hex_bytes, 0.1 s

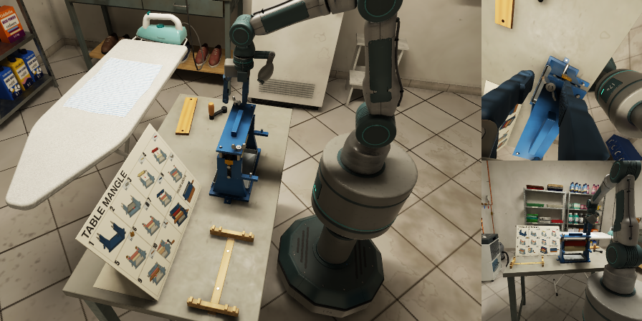R 20 678 979, 0 100 -1, 100 0 -4, 48. Base. Camera 919, 1 71 71, 100 -2 0

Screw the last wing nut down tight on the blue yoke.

7EF7F88008017FE8D577F800800800
